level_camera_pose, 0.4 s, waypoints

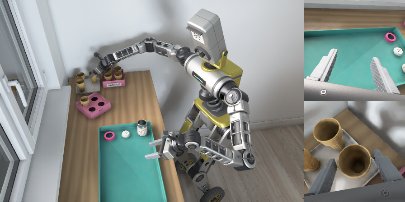R -412 1069 1538, -66 71 25, 35 0 94, 66. L -10 925 745, -81 56 19, 23 0 97, 60. Base. Camera 1147, 0 65 76, 100 0 0
R397767634434571525535500594066 L497731436419556519523500597060 B500500500

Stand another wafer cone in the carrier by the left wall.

R396768635434571525535500594063
